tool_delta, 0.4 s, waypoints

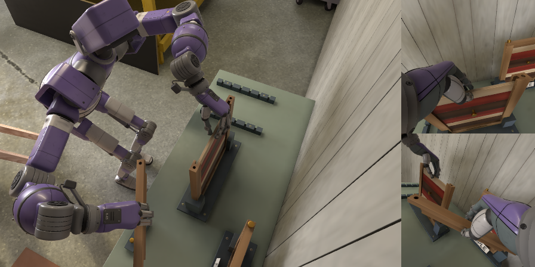R -167 763 228, 23 95 23, 97 -24 3, 18, tips 16 29 125, 22 62 126, 4 62 125, -13 64 121. L 38 759 479, -6 90 -43, -95 8 29, 9, tips 13 -36 124, 23 -58 127, 4 -61 127, -13 -63 123. Base. Camera 1818, 0 85 53, 100 0 0

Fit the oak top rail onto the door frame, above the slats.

R572568469501494518485t500514496i500493498m500494498r500500500 L504505451500500500538t502522500i499479499m500482499r500482499
